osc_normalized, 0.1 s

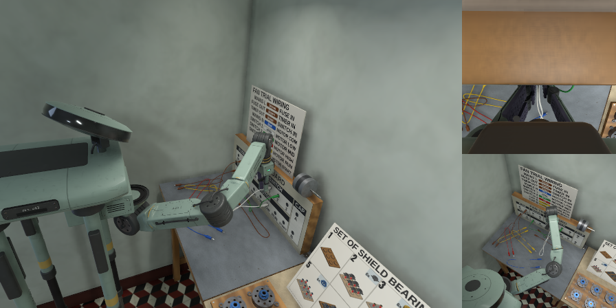R 802 -37 177, 18 0 -98, -1 -100 0, 11. Base. Camera 186 -874 867, 40 79 -46, 90 -42 7

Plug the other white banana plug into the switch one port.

[0.010, -0.002, 0.000, 0.000, 0.000, 0.000, 0.99, 0.000, 0.000, 0.000]
